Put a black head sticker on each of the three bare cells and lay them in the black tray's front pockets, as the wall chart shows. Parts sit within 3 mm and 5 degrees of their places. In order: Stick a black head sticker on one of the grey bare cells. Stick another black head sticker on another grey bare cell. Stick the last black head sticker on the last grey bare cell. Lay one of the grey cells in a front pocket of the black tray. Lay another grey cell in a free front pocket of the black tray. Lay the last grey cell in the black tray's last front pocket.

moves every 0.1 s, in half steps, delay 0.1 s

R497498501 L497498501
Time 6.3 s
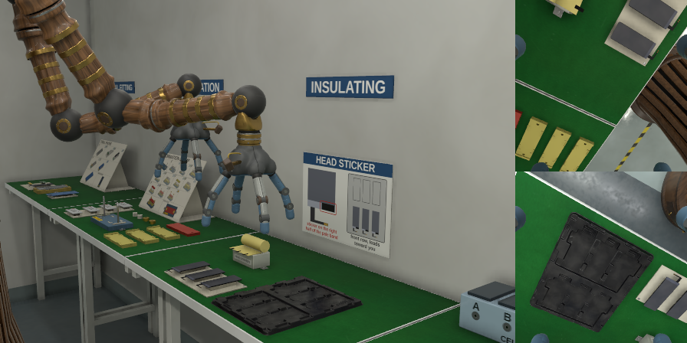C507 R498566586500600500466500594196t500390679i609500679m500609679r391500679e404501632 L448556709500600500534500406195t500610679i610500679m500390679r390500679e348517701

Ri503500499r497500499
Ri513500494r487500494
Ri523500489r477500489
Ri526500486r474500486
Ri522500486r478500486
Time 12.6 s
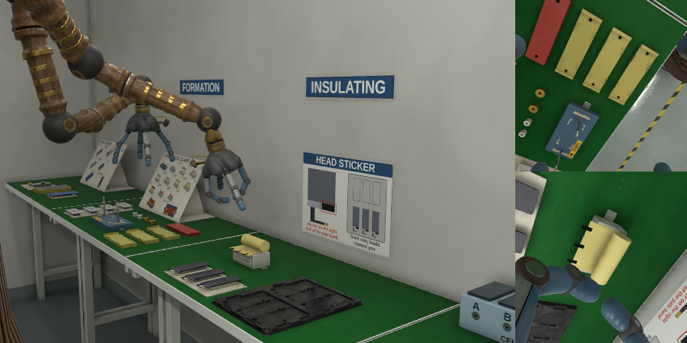C507 R482580703525596513592472527010t500485663i646500658m500515663r354500658e371467682 L392556788500600500534500406195t500610679i610500679m500390679r390500679e341519702

R500514496e511512500 L497514497e510514498
R499530497e508528501 L498530495e510532498
R499542497e507544499 L498542495e507542499
R499550497e509548495 L499550497e502542501
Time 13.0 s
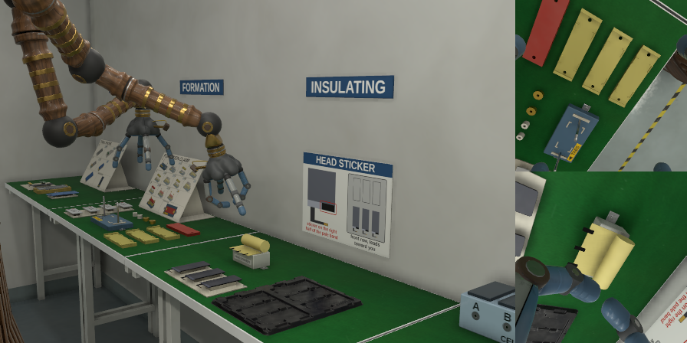C507 R482587703525596513592472527010t500485663i646500657m500515663r354500658e372473682 L392562787500600500534500406195t500610679i610500679m500390679r390500679e341525702

R497548497e509546495 L499548497e502540501
R497540497e505542498 L497540497e507538499
R496536498e504540500 L497536497e510538498
R499538497e507542499 L497538497e509540500
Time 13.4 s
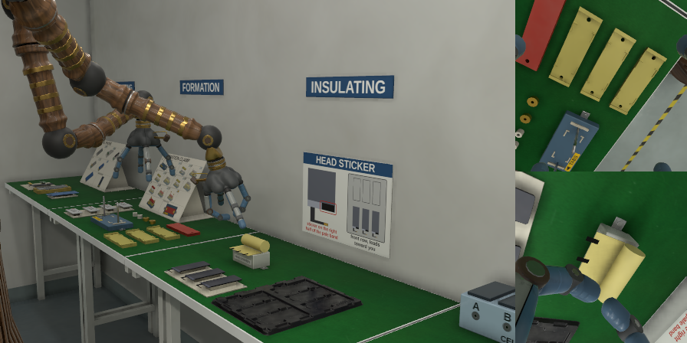C507 R482597703525596512592472527010t500485663i646500658m500515663r354500658e372482681 L392573788500600500534500406195t500610679i610500679m500390679r390500679e340534703

R499538497e507542499 L500538496e509540500
R499534497e506538501 L500534496e512538499
R498522499e503530503 L497522497e519534497
hold
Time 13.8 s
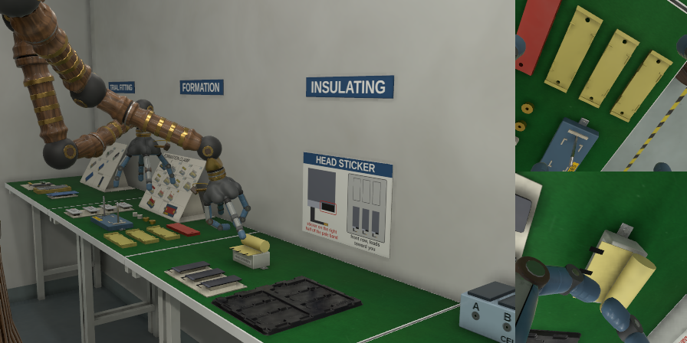C507 R482604703525596513592472527010t500485663i646500658m500515663r354500658e371490682 L393580788500600500534500406195t500610679i610500679m500390679r390500679e341542702

hold
hold
hold
hold
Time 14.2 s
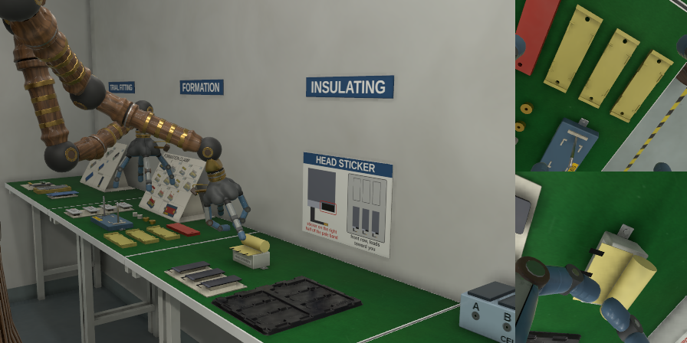C507 R482604703525596513592472527010t500485663i646500658m500515663r354500658e371491682 L392580788500600500534500406195t500610679i610500679m500390679r390500679e341543702

R500512496
R499526493
R499538493
R498542495502502501500
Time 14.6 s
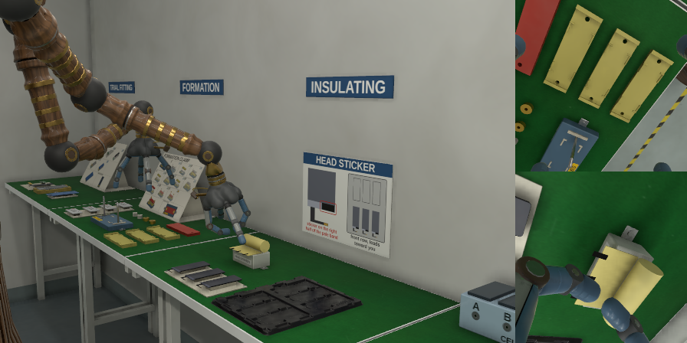C507 R482610703525596512592472527010t500485663i646500658m500515663r354500658e373494680 L392580788500600500534500406195t500610679i610500679m500390679r390500679e342543702

R499538493
R499528493
R500516496
R499504497
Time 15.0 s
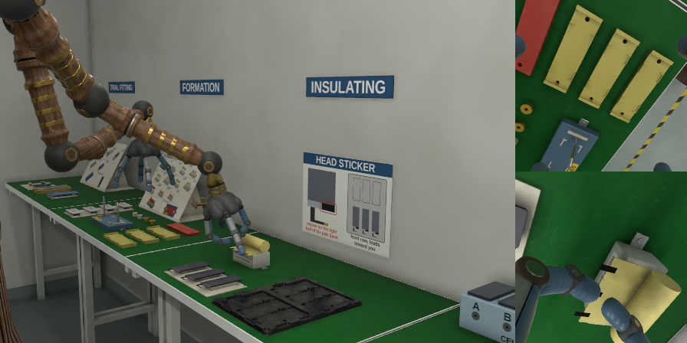C507 R482616702525596512593473526010t500485663i646500658m500515663r354500658e375497677 L392580788500600500534500406195t500610679i610500679m500390679r390500679e342543702

hold
hold
R503510497
R511524496
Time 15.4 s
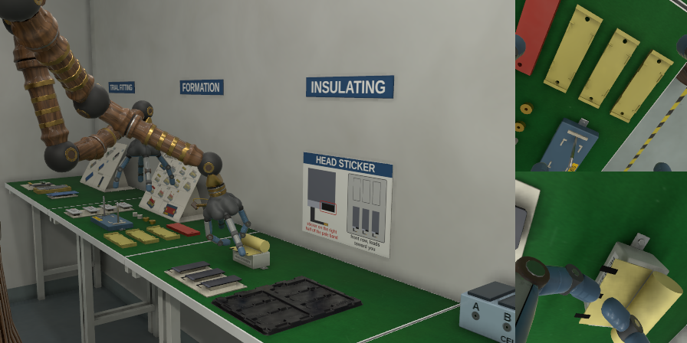C507 R483617702525596513593473526010t500485663i646500658m500515663r354500658e376497677 L392580788500600500534500406195t500610679i610500679m500390679r390500679e342543702

R513528495
R511524496e532506488
R506518496
R501510498
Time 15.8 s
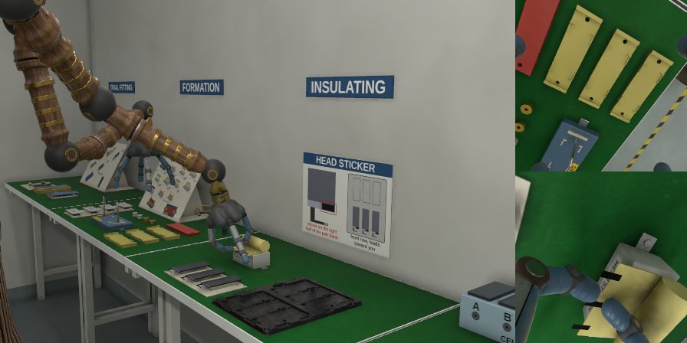C507 R485623702525596513593473526010t500485663i646500658m500515663r354500658e381499674 L393580787500600500534500406195t500610679i610500679m500390679r390500679e341543702

R499504497
hold
hold
hold
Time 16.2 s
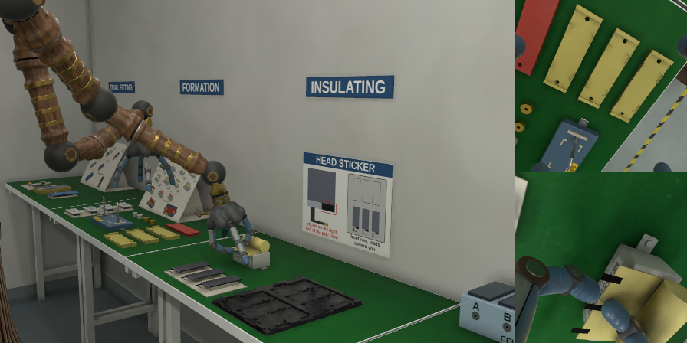C507 R485623702525596513593472526010t500485663i646500658m500514662r354500658e382500674 L392580788500600500534500406195t500610679i610500679m500390679r390500679e341543702

R491498496
R485496495
R483494499
R485494504m500500501
R488496508
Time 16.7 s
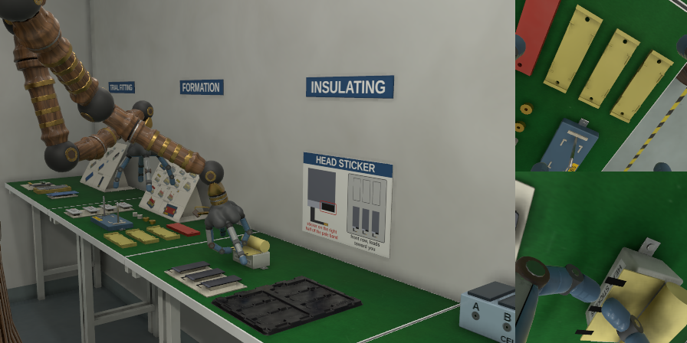C507 R483623702525596513593473526010t500485663i646500658m500515663r354500658e378499675 L392580788500600500534500406195t500610679i610500679m500390679r390500679e341543702

R492500508m500500499
Rm500500499
hold
hold
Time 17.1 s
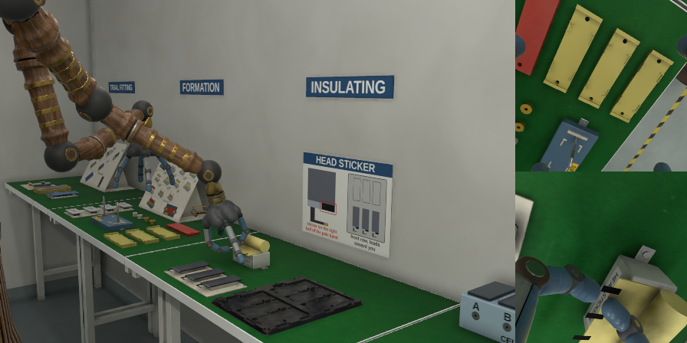C507 R482623704525596513593473526010t500485663i646500658m500515663r354500658e378499675 L392580788500600500534500406195t500610679i610500679m500390679r390500679e341543702

hold
R498498499
R502496501
hold
hold
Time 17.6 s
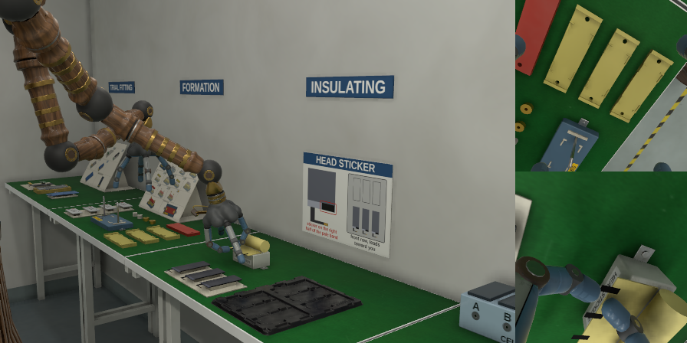C507 R482623704525596513593473526010t500485663i646500658m500515663r354500658e378499675 L392580788500600500534500406195t500610679i610500679m500390679r390500679e341543702

R501496498
hold
hold
R499496497
hold
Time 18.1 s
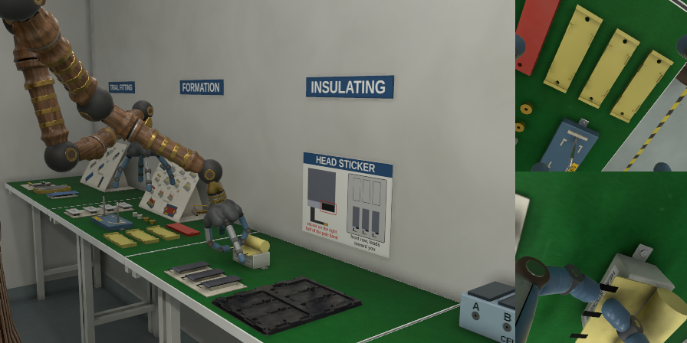C507 R482623704525596513593473526010t500485663i646500658m500515663r354500658e378499675 L392580788500600500534500406195t500610679i610500679m500390679r390500679e341543702

R499496497t500503500m500498500
R499494497t500505500m500495500
R499492497501500503500t500505500
R501490498503500508500t500505500m500495500
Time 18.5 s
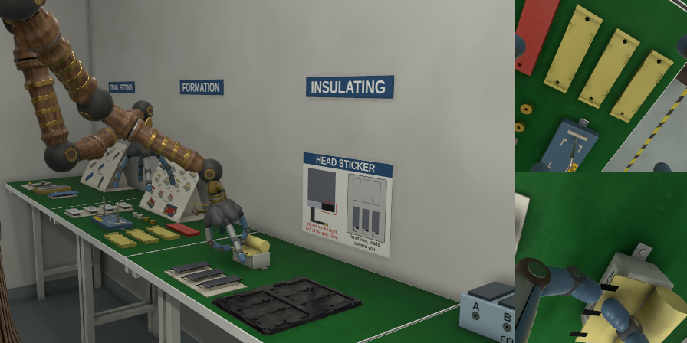C507 R482622704525596513593473526004t500488663i646500658m500512663r354500658e379499675 L392580788500600500534500406195t500610679i610500679m500390679r390500679e341543702

R501488498503498512500t500505500m500495500
R503486499504498519500t500500499m500499499
R504484500506498527500t500503498i496500503m500496497r504500503
R505484498503498528500i493500506m500496497r507500506
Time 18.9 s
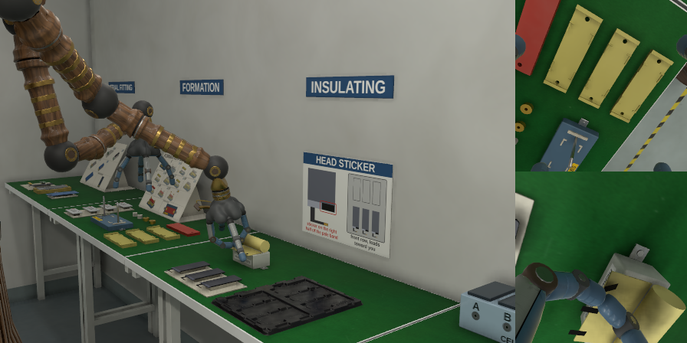C507 R483619705513598516595483526000t500491663i646500658m500509663r354500658e388495675 L392580788500600500534500406195t500610679i610500679m500390679r390500679e341543702

R503484497500498524500t500504498i492500506m500495497r508500506
R496484494500492515500t500502499i492500506m500496499r508500506
R485484489499484506500i492500506m500497498r508500506e512490503 L497498497
R470492484499474502500e490498507
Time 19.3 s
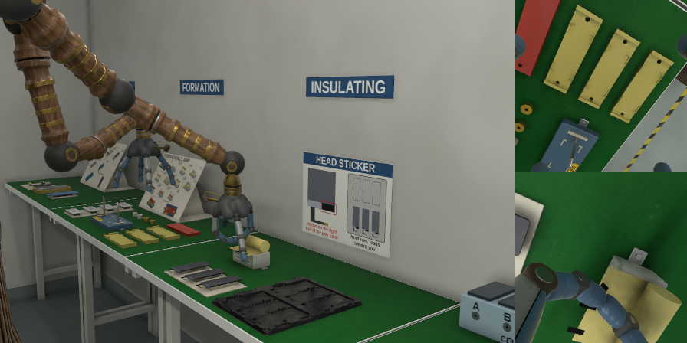C507 R482617704498599516595496531000t500493663i637500665m500508663r363500665e395492675 L393580787500600500534500406195t500610679i610500679m500390679r390500679e341543702

R460498482500466500500e479506504
R458504477500464500500i498500501r502500501
R458506477500464500500t500501498
R458506477499464502500
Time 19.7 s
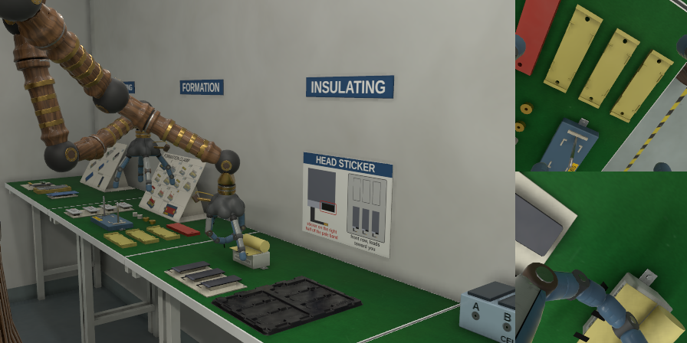C507 R474617700495599515584496553000t500492663i632500668m500508663r368500668e387495676 L392580788500600500534500406195t500610679i610500679m500390679r390500679e341543702

R459504480499464502500m500498498
R456504481500464500500
R457504479500464500500e472512499
R456504481500464500500e474512499
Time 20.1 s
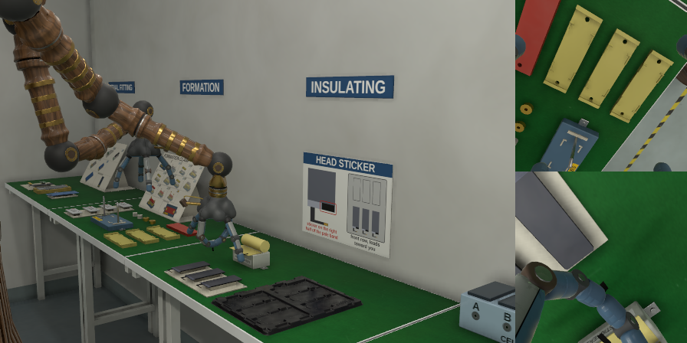C507 R465618696491599513566496575000t500492662i632500668m500508662r368500668e379498676 L392580788500600500534500406195t500610679i610500679m500390679r390500679e341543702

R457504479499464502500
R457504479499464502500
R459504480500464500500
R460506482500462500500
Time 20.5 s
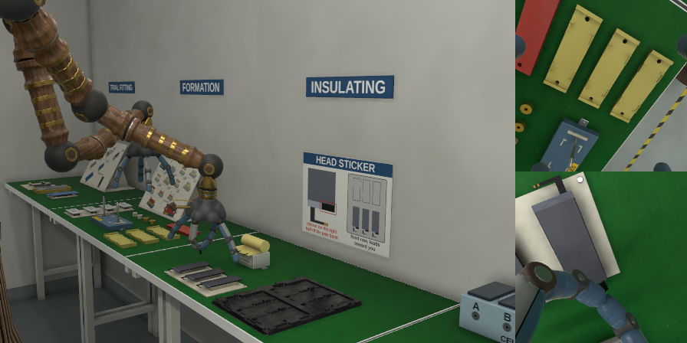C507 R456619692488599510543496590000t500492662i632500668m500508662r368500668e371502674 L392580788500600500534500406195t500610679i610500679m500390679r390500679e342543702

R462506481499462502500t500501499e478516490
R470506484501464503500e486512492
R477504488502464501500
R481504489500464500500
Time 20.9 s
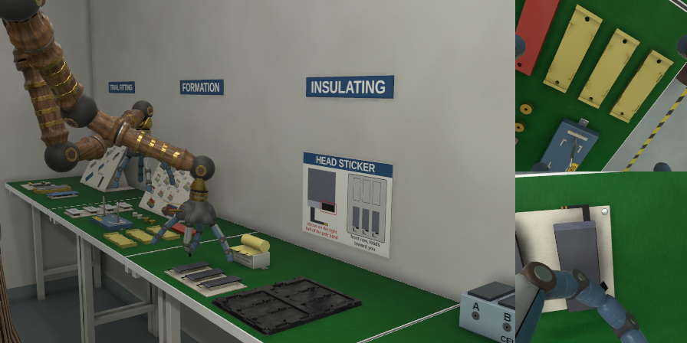C507 R448621689485599506516496599000t500492662i632500668m500508662r368500668e365505672 L392580788500600500534500406195t500610679i610500679m500390679r390500679e342543702

R481504489500464500500
R480502491502464501500
R478504490502464501500e490512489
R480504491500464500500
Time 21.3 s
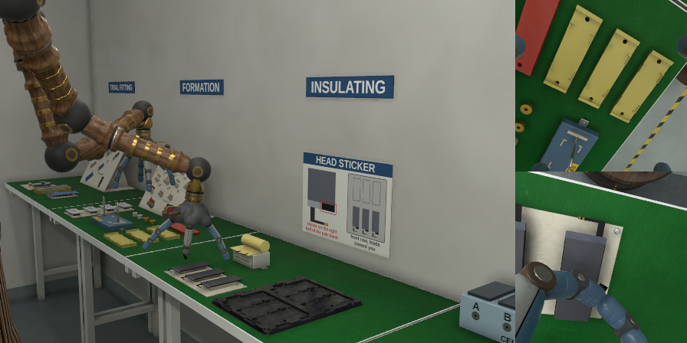C507 R444621687484599502488496599000t500492662i632500668m500508662r368500668e361509669 L392580787500600500534500406195t500610679i610500679m500390679r390500679e342543702

R481504489500464500500
R481504489500464500500
R481504489502464501500
R481504489502466501500
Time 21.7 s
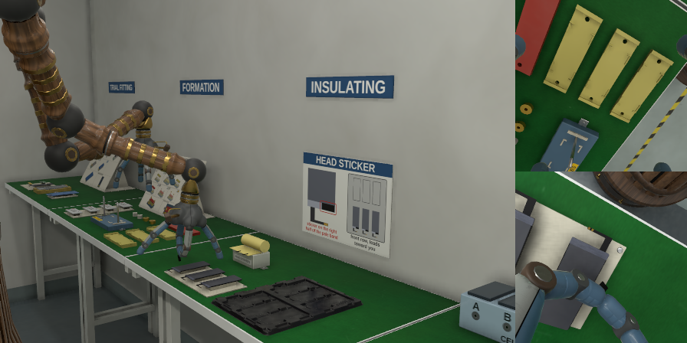C507 R440623685484599498461496592000t500492662i632500668m500508662r368500668e357513665 L392580788500600500534500406195t500610679i610500679m500390679r390500679e342543702

R482504492502468501500e488512488
R486506492500478500500
R492508494500488500500
R496506498
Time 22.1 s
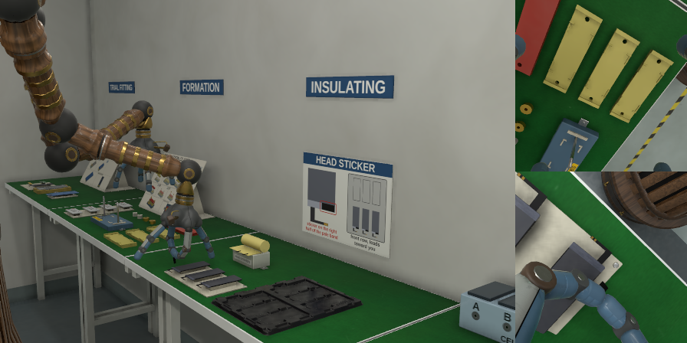C507 R437624684484599495443495582000t500492662i632500668m500508662r368500668e354516662 L392580787500600500534500406195t500610679i610500679m500390679r390500679e342543702

R499502497500498500500
hold
hold
hold
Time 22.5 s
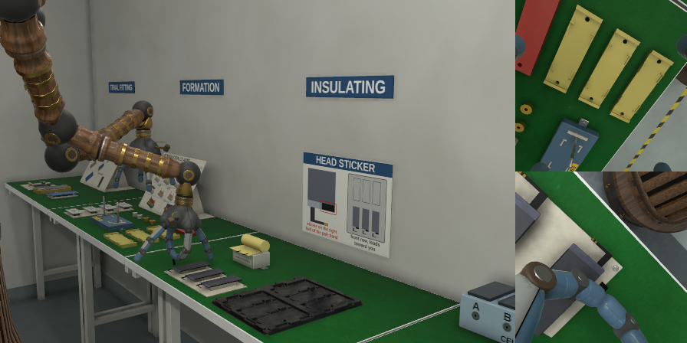C507 R437625684484599495442495581000t500492662i632500668m500508662r368500668e354516662 L392580788500600500534500406195t500610679i610500679m500390679r390500679e342543702

R495502496
R493508495501500498500
R496508494503500497500
R501506492505502498500
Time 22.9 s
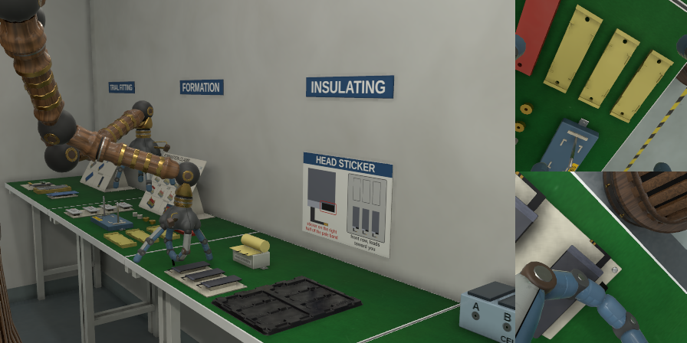C507 R436626683485599495442495581000t500492662i632500668m500508662r368500668e353517661 L392580788500600500534500406195t500610679i610500679m500390679r390500679e342543702

R505502489505502498500
R507500484507500499500
R507500479507500499500
R507498475506500496500
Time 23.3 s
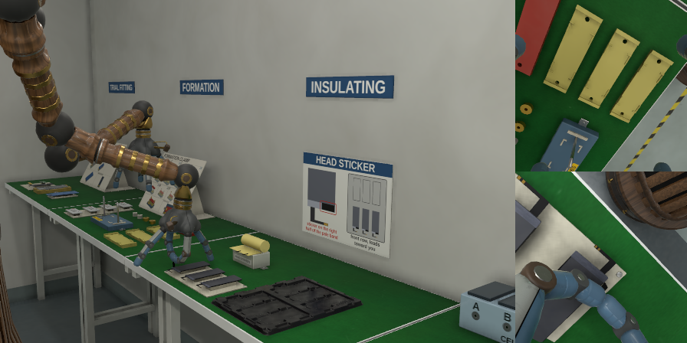C507 R438627681486599500442492581000t500492662i632500668m500508662r368500668e353518660 L392580788500600500534500406195t500610679i610500679m500390679r390500679e342543702

R505498474505500493500t500500499i504500498m500500499r496500498e490504493
R503500473505500493500t500496500i510500493m500504500r490500493
R503504477504500495500t500494501i512500491m500506501r488500491
R506506481502500495500i510500492r490500492
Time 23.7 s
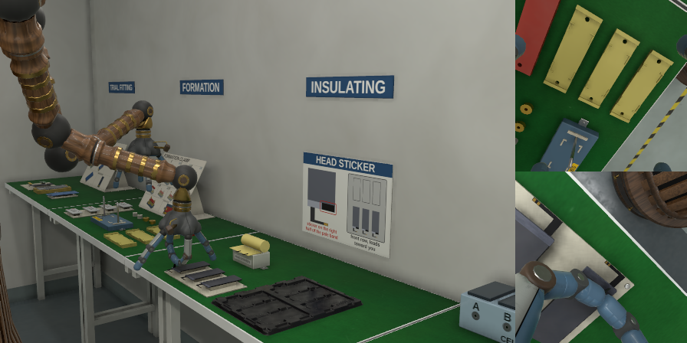C507 R439627676490599504442491581001t500490662i638500664m500510662r362500664e350519658 L392580787500600500534500406195t500610679i610500679m500390679r390500679e342543702

R506508485502500495500
R506508487502500495500
R508508492501500494500
R507508499501500494500t500501500m500499500
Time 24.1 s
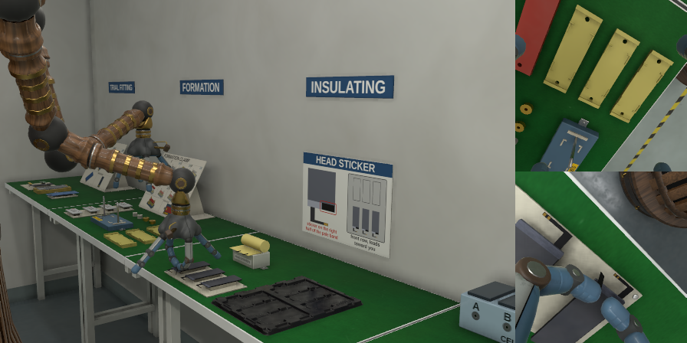C507 R441629673494600505442493581009t500486663i646500658m500514663r354500658e349521655 L392580787500600500534500406195t500610679i610500679m500390679r390500679e342543702

R504504500
hold
hold
hold
